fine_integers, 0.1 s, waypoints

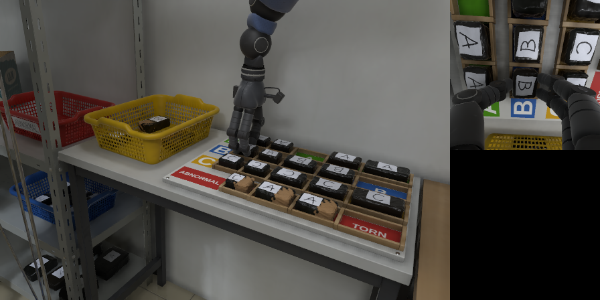R 637 -318 42, 0 0 -100, -99 -11 0, 40, tips 0 -32 177, 15 30 178, -15 31 178. Base. Camera -123 -772 398, 76 52 -39, 59 -81 5
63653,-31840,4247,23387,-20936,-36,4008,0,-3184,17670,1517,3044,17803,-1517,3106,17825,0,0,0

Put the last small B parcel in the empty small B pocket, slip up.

63639,-31864,4095,23247,-21107,21,4209,0,-3337,17672,1517,3201,17806,-1517,3262,17829,0,0,-4
